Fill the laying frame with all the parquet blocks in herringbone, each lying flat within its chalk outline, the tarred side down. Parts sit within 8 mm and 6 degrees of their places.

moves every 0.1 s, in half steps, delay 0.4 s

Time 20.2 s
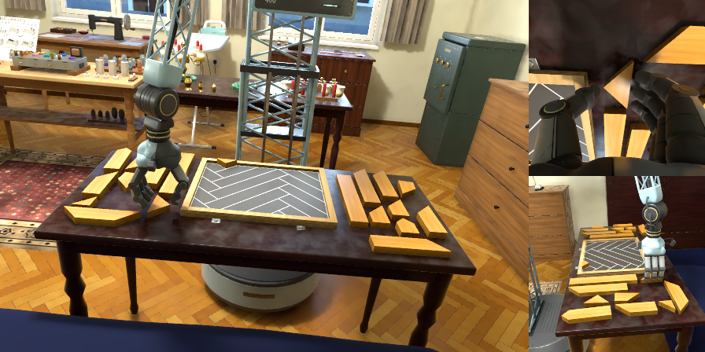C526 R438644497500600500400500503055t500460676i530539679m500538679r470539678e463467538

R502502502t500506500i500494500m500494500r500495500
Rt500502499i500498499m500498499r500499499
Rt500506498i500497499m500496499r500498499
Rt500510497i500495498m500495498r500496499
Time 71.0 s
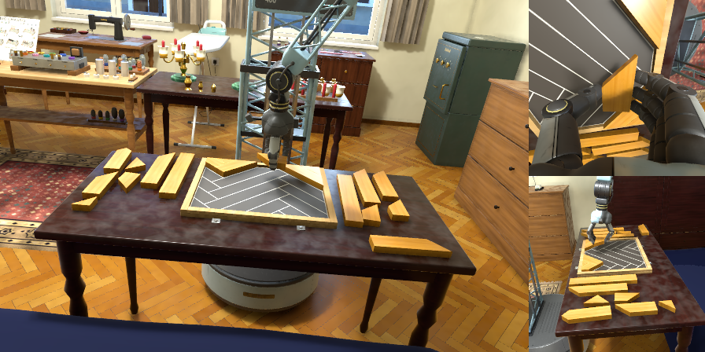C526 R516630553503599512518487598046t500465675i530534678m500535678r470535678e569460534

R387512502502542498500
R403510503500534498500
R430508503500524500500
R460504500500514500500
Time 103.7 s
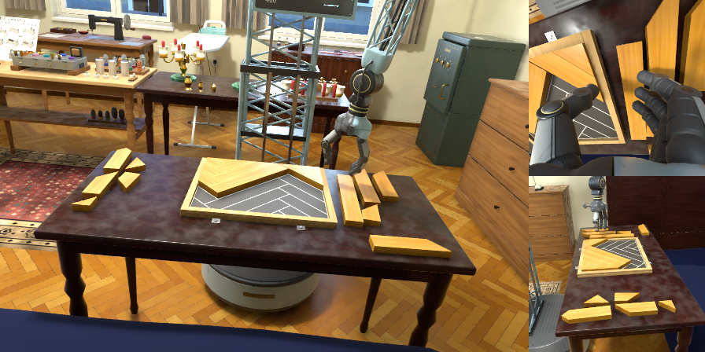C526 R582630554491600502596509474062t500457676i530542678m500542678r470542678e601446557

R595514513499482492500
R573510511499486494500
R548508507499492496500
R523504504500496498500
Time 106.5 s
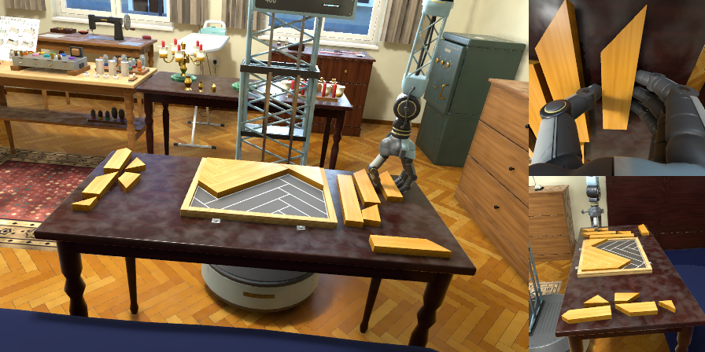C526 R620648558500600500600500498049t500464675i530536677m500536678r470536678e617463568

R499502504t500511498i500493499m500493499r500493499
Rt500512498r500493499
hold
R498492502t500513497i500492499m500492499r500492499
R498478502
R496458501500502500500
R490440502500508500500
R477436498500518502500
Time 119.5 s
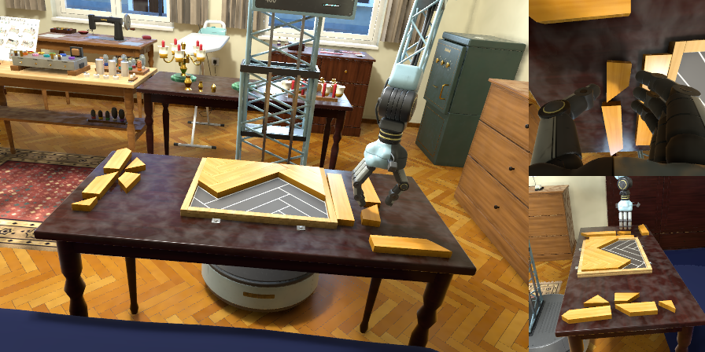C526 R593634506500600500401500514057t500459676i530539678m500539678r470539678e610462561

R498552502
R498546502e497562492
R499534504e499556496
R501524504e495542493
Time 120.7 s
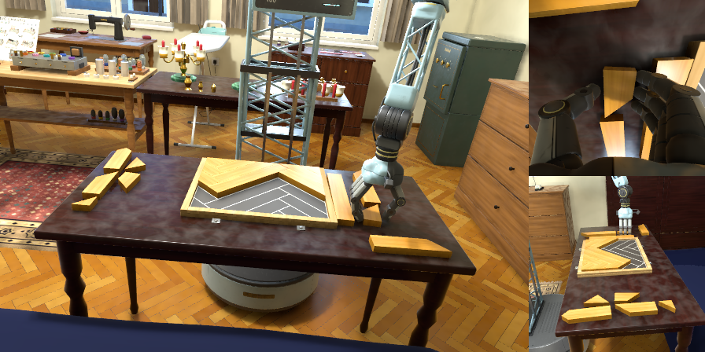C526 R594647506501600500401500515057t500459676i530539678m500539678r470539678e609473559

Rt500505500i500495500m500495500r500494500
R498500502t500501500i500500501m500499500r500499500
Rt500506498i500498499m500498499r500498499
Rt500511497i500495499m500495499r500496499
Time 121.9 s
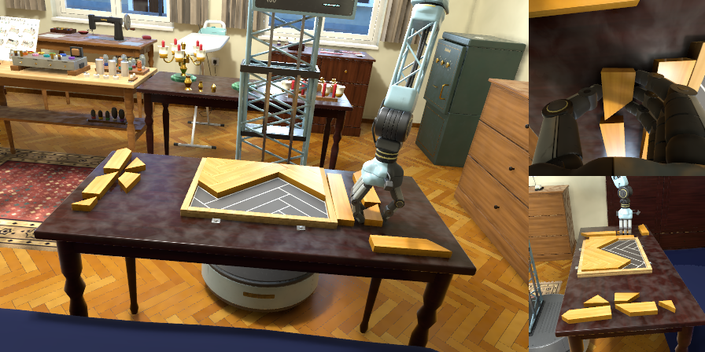C526 R593647506501600501401500515046t500466675i530535678m500536678r470526676e609474559

R416454507500484498500
R390470509502480498500
R374482512501476496500t500511497r500501500e395478426
R367492515501474496500
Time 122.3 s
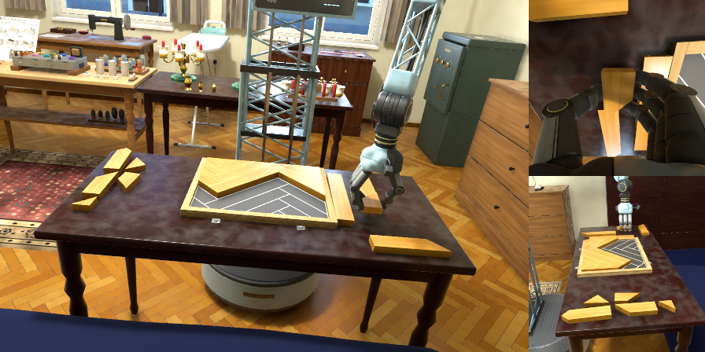C526 R590636506501600500401501512046t500466675i530535678m500536678r470525676e607464558

R367494515501474496500
R369494515501474496500e388506443
R369496515503474495500e397512454
R369500515503472495500e407518462
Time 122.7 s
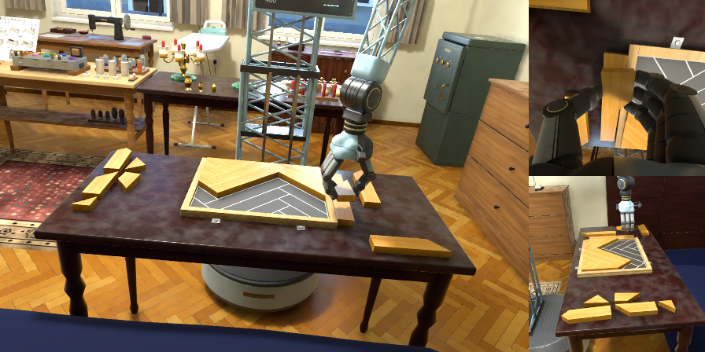C526 R562630508503600500400503494046t500466675i530535678m500536678r470525676e583450542

R369502515501472496500e412524467
R369506515501474496500e414532471
R368508513501474496500e417536475
R368510513501474496500e426540479
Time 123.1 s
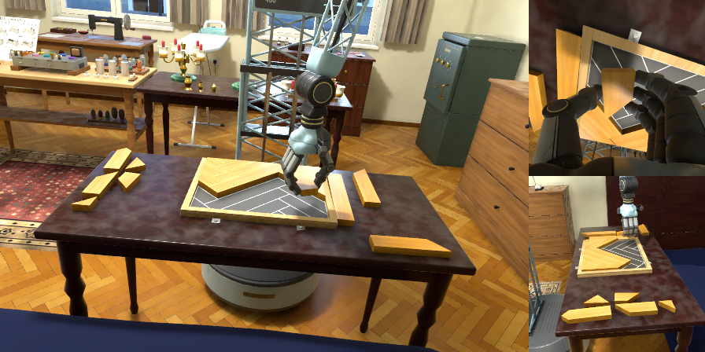C526 R538628510505600503403506477046t500466675i530535678m500536678r470526676e562447534

R370512513502474498500e428544483
R371514515502474498500e429550485
R373516514502474498500e433552488
R381516513502476498500e440554491
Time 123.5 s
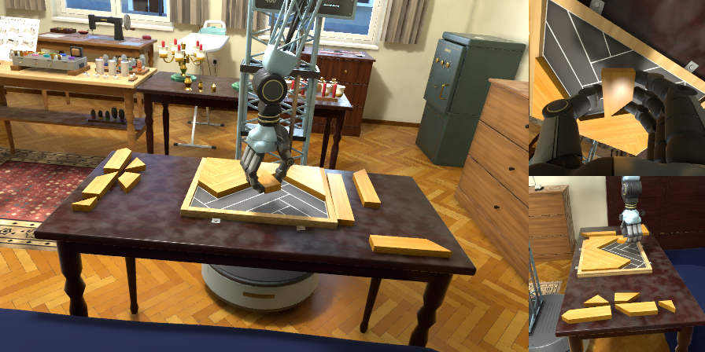C526 R506630512508600505411510456046t500466675i530535678m500536678r470526676e534450527

R394514511502480498500e450554494
R420510509500486500500e467546495
R447508508500492500500e485536496
R474504504e499530496
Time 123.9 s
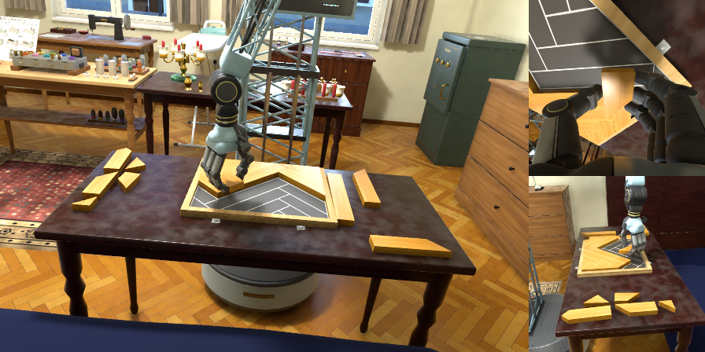C526 R482633514509599508420512441046t500466675i530535678m500536678r470526676e520455525

R492502503498498500500e510522496
hold
R500500502
R500502500
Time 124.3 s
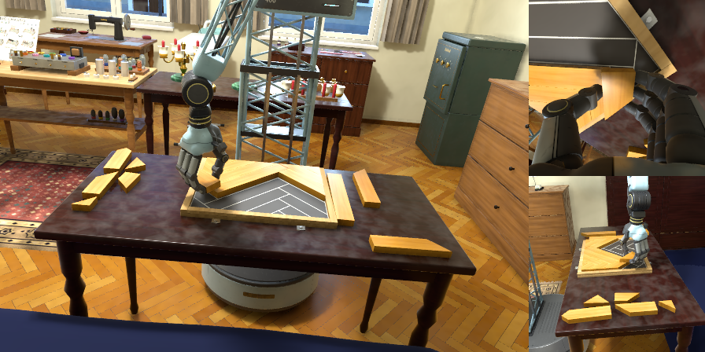C526 R466634516509599510426513434046t500466675i530535678m500536678r470526676e508460525

R500516498502500500500
R499528496t500509498i500493499m500491498r500499500
R498528502502500500500t500503500i500498500m500497500r500499500
R496520511t500499500i500501500m500501500r500501500
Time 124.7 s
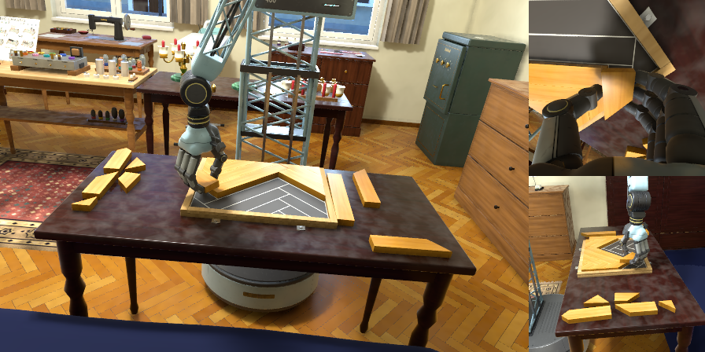C526 R466635516509599509426513434046t500466675i530535678m500536678r470526676e508460525

R496512513
Rt500499500i500501500m500501500r500502500
R500502502i500501500m500501500r500502500
Rt500497500i500503500m500503500r500504500
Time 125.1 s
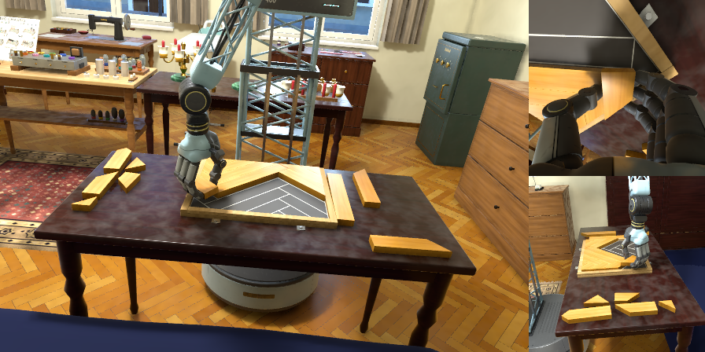C526 R466639515509599511427514434048t500465676i530535678m500536678r470525676e509465524

Rt500495500i500504500r500509501
Ri500503500m500502500r500510501
Ri500501500m500500499r500508501
Rt500498500m500499500
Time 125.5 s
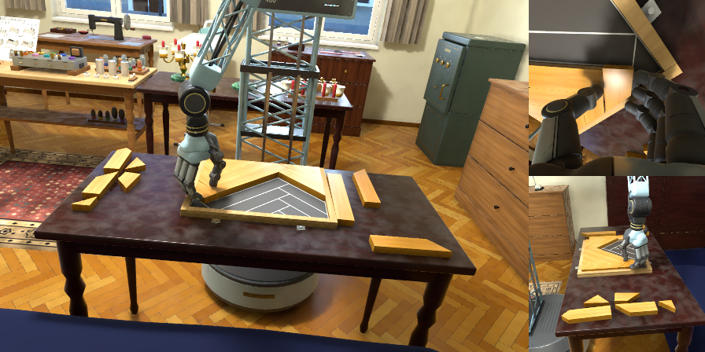C526 R465641516509599511426514434051t500464676i530537678m500538678r470528676e508466524

R501500504
hold
Rr500501500
hold
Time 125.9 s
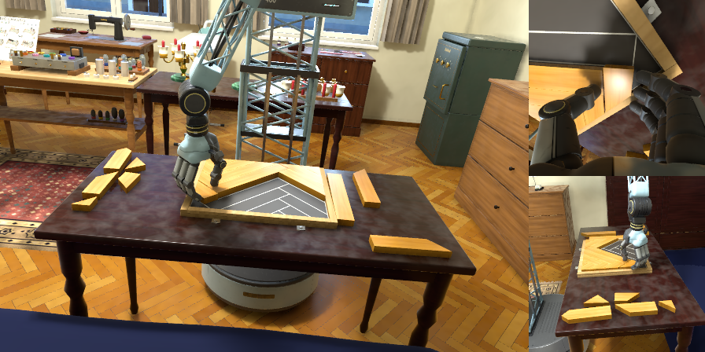C526 R465640516509599511426514434056t500460676i530539678m500539678r470537677e508466524

hold
R503500508
R506500511
R504500512
R502502512
R500502512
R500502510
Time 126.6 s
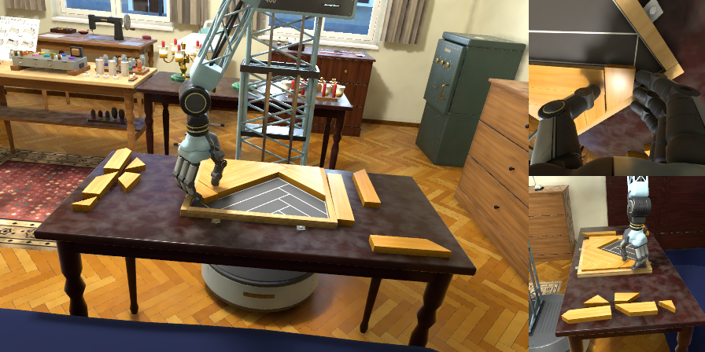C526 R466640517509599511426514434057t500459676i530539678m500539678r470538678e508466525

R499502508i500498500m500498499
Rm500497499
hold
Ri500497500
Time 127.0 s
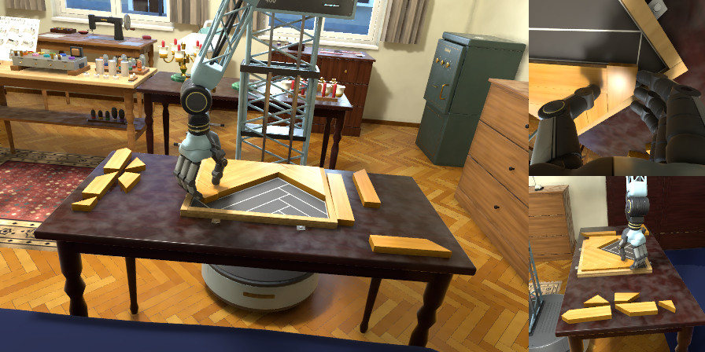C526 R466640518509599511426514434058t500459676i530540678m500541679r470538678e507465525

R501500506m500497500
R501486504
R500472498498502500500m500496499
R504468477489500508500m500498500e528480500
R508472458482500517500i500500499m500501500
R510486464482500517500i500501500
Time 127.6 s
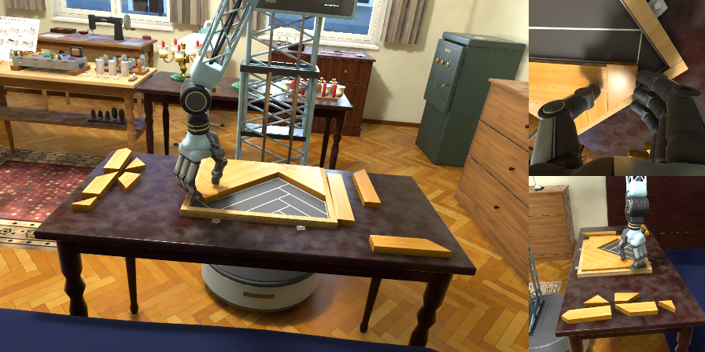C526 R466640518509599511426514434057t500459676i530540678m500540678r470538678e506465525

R506496477488500512500
R502504486489500508500
R502506488491500507500
R505506491491500507500e519516495
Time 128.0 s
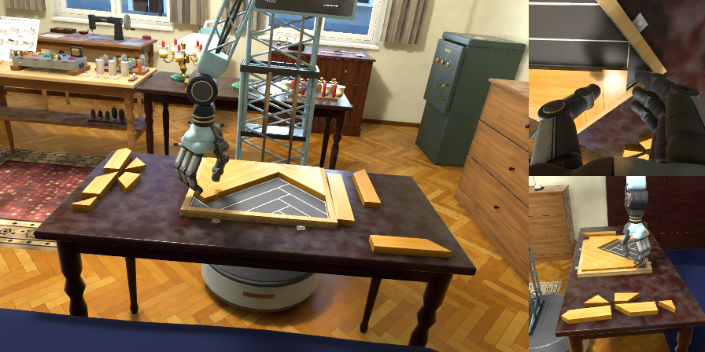C526 R467633512501600503426502433055t500459676i530538678m500538678r470538678e508457526

R509504493491498507500e547526489
R509504493491498507500e553528488
R509506493491500509500e557530489
R506506489489500510500e561536490
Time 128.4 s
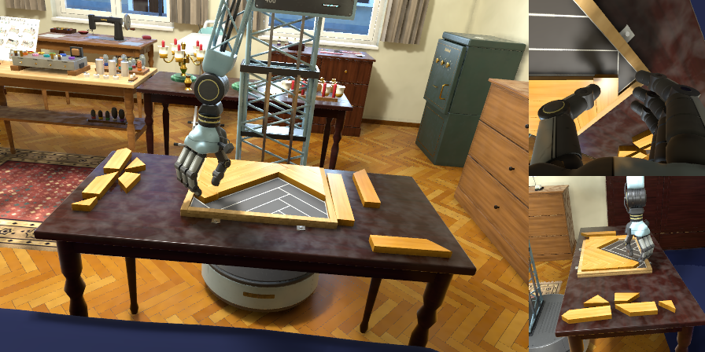C526 R467634507494600495426492433056t500459676i530539678m500539678r470538678e502453527

R504502487489500508500e550526494
R504502497495500505500e508518497
Re482506499
hold
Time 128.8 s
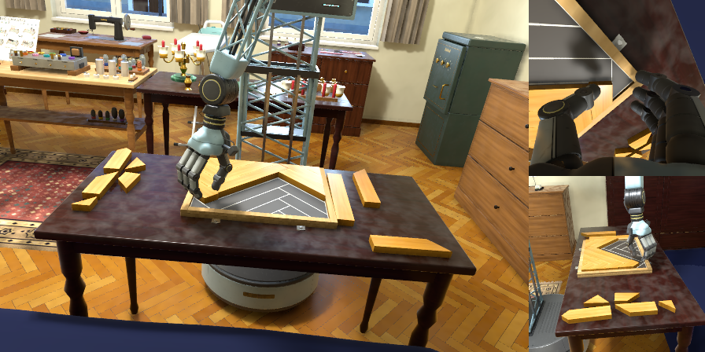C526 R468634503489599490427485434056t500459676i530539678m500539678r470538678e514456525

hold
hold
hold
hold
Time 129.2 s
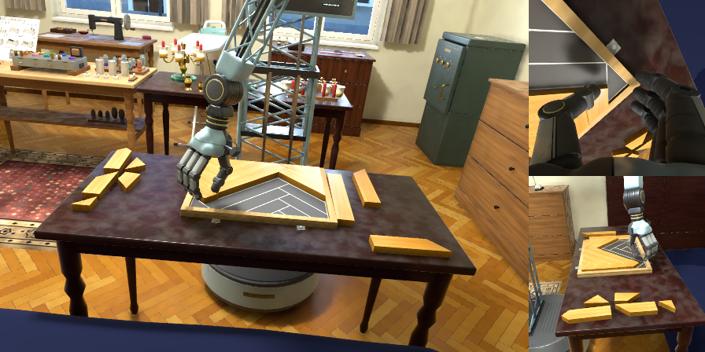C526 R468634501486598486427480434056t500459676i530539678m500539678r470538677e524459524

hold
R503516508
R505528507
R503532508
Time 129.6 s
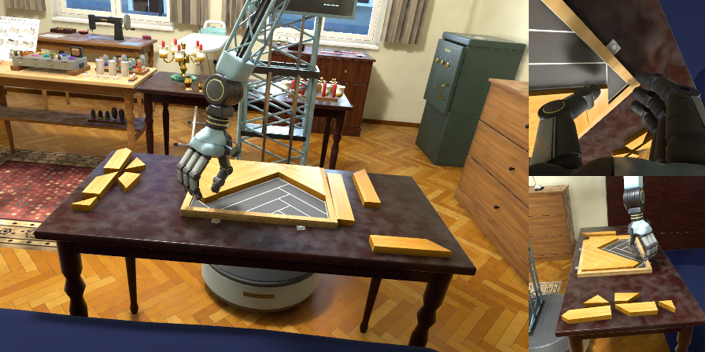C526 R468634501485598486427480434056t500459676i530539678m500539678r470538678e524459525

R503528506
R503520506498500500500
R501514508
R498506512
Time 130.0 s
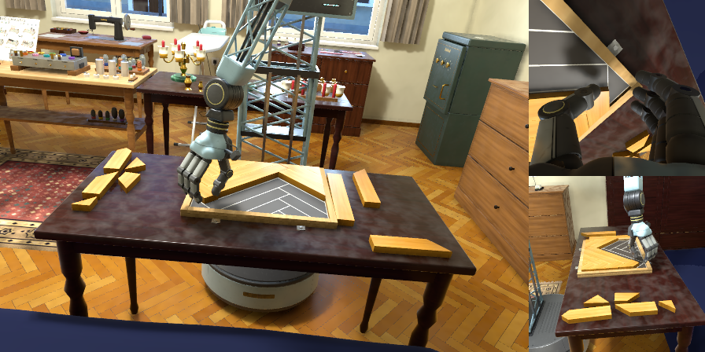C526 R469637501486598486427480434056t500459676i530539678m500539678r470538678e525462524

R494502515
R494502513
Re465496499
hold
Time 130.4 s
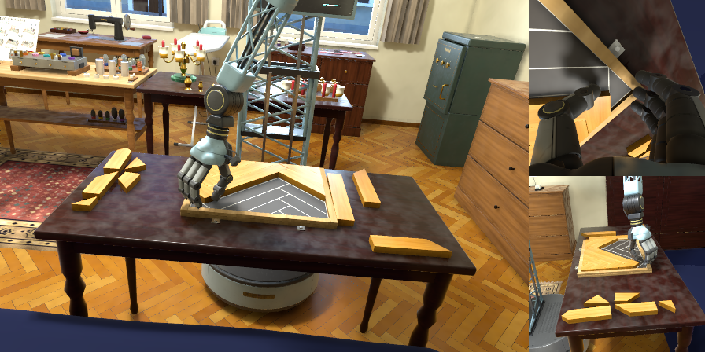C526 R468641501485598486428479434056t500459676i530539678m500539678r470538677e527467524

R501502508
R501500508
R504486510
R508472511
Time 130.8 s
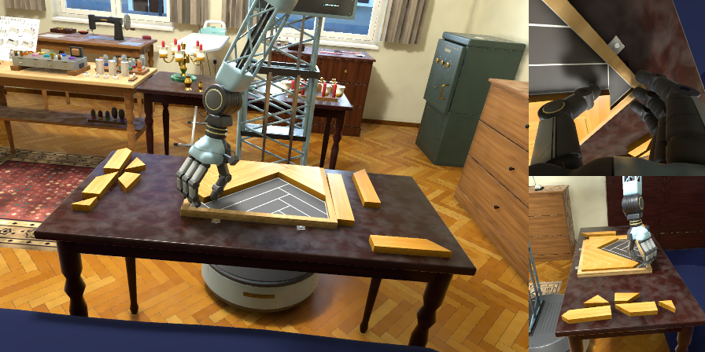C526 R468641502485598485427479434056t500459676i530539678m500539678r470538678e526467524

R516472514502500500500t500499501
R531482515502504498500
R555484517503510495500e474462504
R581484528505516495500t500501500e475450506
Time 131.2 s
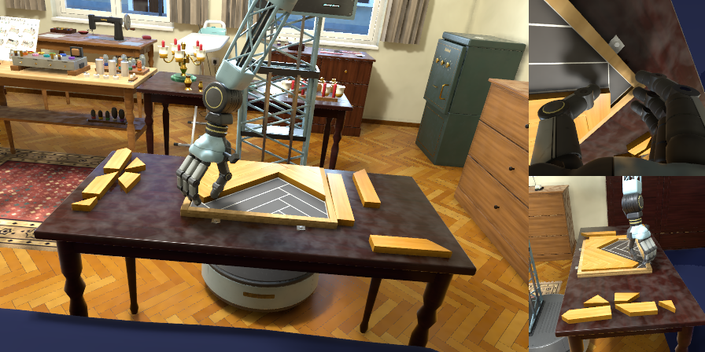C526 R468638503485598485427479435056t500459676i530539678m500539678r470538677e527466524

R607484534507520493500
R626488541509524491500
R630490538508526489500
R630492540506526489500
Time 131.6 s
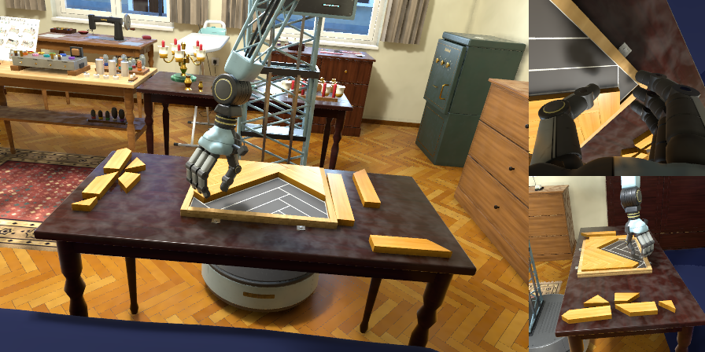C526 R479633506486598488423482439057t500458676i530539678m500539678r470539677e531456525

R630496542506526489500
R632500542506526489500
R628504540506528487500
R628506540506526487500
